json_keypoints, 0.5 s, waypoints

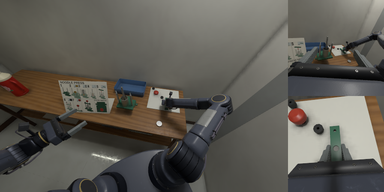R 539 -429 24, 53 -30 -79, -49 -87 0, 32. L 373 204 372, 51 -86 -7, -85 -51 12, 110. Base. Camera 47 -25 789, 64 -21 -74, -31 -95 0
{"right": {"points": [474.4, -392.2, 118.2, 551.3, -406.3, 23.6, 525.8, -451.2, 23.7]}, "left": {"points": [312.5, 307.0, 380.2, 318.2, 170.7, 379.2, 428.7, 237.4, 364.0]}, "base": [0.0, 0.0, 0.000]}

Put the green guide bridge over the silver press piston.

{"right": {"points": [466.5, -387.6, 202.2, 540.3, -398.7, 107.7, 534.7, -417.9, 107.7]}, "left": {"points": [312.5, 306.9, 380.1, 318.2, 170.6, 379.2, 428.8, 237.3, 364.0]}}
